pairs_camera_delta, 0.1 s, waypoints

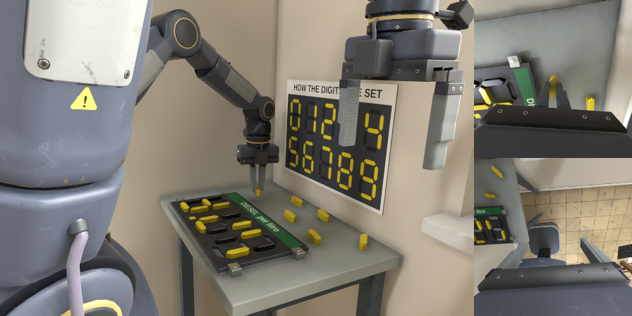R 170 -14 392, -1 97 25, 44 23 -87, 110. L 58 81 983, -1 97 25, 98 -5 21, 13. Base. Camera 360, 0 -97 -25

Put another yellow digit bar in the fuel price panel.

R: position x=+0 y=+0 z=-1 rotation rx=+0.1 ry=+0.0 rz=-0.1 | L: position x=-50 y=-6 z=-31 rotation rx=+0.0 ry=-6.7 rz=-1.8 grip=-13 | base forward=+0 left=+0 turn_left=+0.0
